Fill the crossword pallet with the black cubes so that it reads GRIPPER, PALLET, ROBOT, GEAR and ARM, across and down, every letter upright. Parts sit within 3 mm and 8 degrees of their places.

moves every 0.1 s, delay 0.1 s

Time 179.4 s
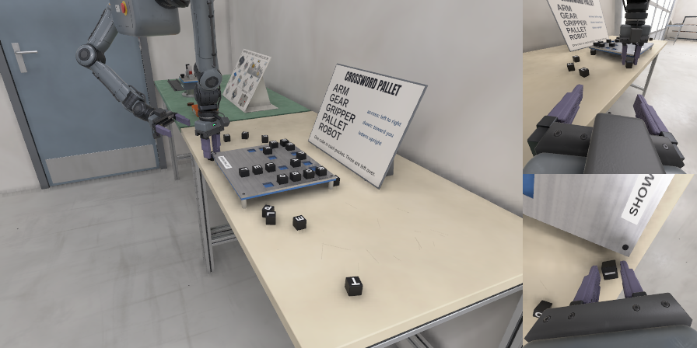C526 R454617523500600500443500418038e464479488 L416607572582518446443518420094e308546641

R499502499
hold
hold
hold
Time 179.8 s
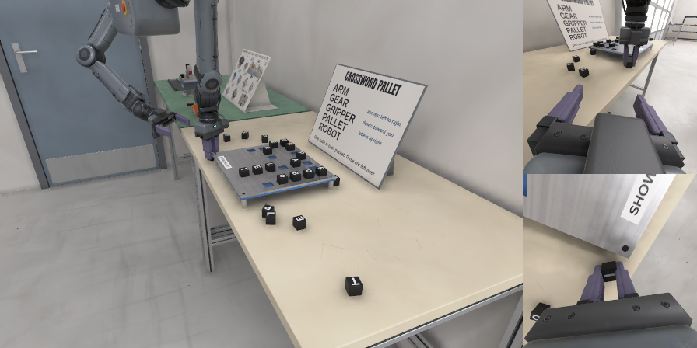C526 R454617523500600500443500418024e465479489 L416607572582518446443518420094e308546641

R502497500
R512486498500503500500e491484497
R524473496500506500500e487471497
R537463493500508501500
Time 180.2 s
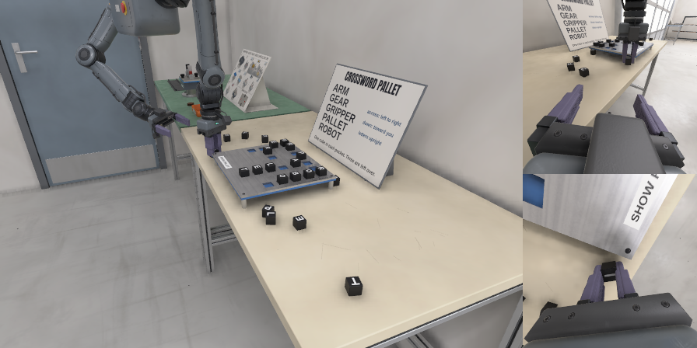C526 R459611522500600500439501421024e461472488 L416607572582518446443518420094e308546641

R547461491500511501500
R553473490500512500500
R556487490500513500500
R557496491500513500500
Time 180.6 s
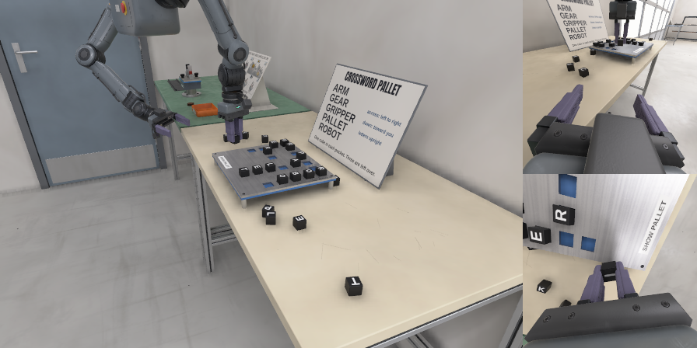C526 R482599517500600501426500433024e456465487 L416607572582518446443518420094e308546641

R557499491499513500500e517516503
R557500490499513500500e519519504
R557500490500513500500
R554500491500512500500
